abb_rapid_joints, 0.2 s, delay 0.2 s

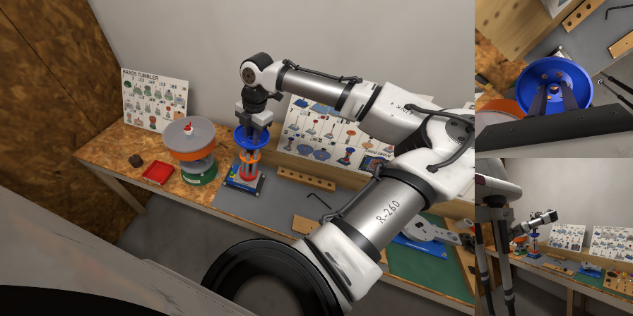R joints 40 109 -83 113 109 -89 98, 658 144 256, 1 0 -100, -42 -91 0, 27. Torso joints 657. Base. Camera 241 28 662, 60 24 -77, 37 -93 0
MoveAbsJ [40.1,108.7,-83.1,112.7,109.4,-88.7,98.4], vmax, fine, tool0;
g_MoveTo 26.9;
Set_torso [656.8];
Set_base [0.0,0.0,0.0];

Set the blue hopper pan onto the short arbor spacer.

MoveAbsJ [40.5,107.9,-83.9,113.8,108.6,-88.1,98.8], vmax, fine, tool0;
g_MoveTo 21.2;
Set_base [0.1,0.1,0.0];
